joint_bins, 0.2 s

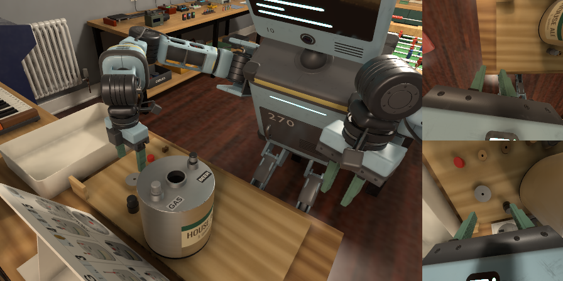R joints 143 49 -107 94 -77 88 45, 551 -300 941, 1 0 -100, 5 100 0, 74. L joints 151 39 -92 100 -64 102 -132, 476 184 1076, 0 0 -100, -27 -96 0, 30. Torso joints 339. Base. Camera 889 169 1432, -67 -43 -61, -57 82 5

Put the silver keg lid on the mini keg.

116 140 127 139 117 119 65 171 127 128 128 128 128 127 128 69 129 128 128 128
